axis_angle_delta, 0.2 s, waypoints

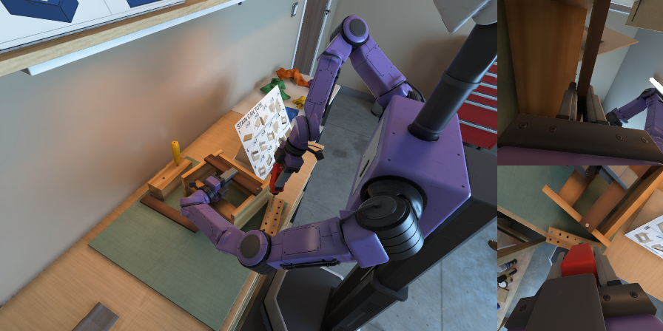R 354 29 238, 20 16 -97, 63 -78 0, 46. L 529 14 145, -21 -98 0, 0 0 100, 16. Base. Camera 218 633 874, 27 -66 -70, -89 -45 9

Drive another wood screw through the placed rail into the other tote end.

right position: 0.1 0.0 -0.3; rotation: 0.24 -0.27 -0.93 0.9; gripper: 3.6
left position: 0.0 0.1 -0.1; rotation: 0.06 -0.93 -0.37 0.2; gripper: 0.0
base: 0.0 0.0 0.0
